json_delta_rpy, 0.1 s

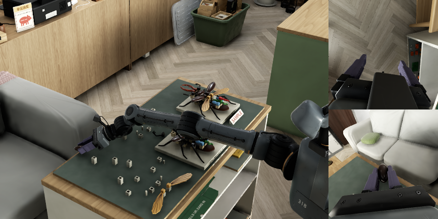R 528 -899 883, 79 -37 -49, -41 -91 4, 27. L 462 -37 707, 0 0 -100, 0 -100 0, 94. Base. Camera 1135 634 2110, -47 -70 -54, -84 55 2

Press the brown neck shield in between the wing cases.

{"right": {"position": {"x": 0.6, "y": 0.2, "z": 6.2}, "grip": 0.00}}
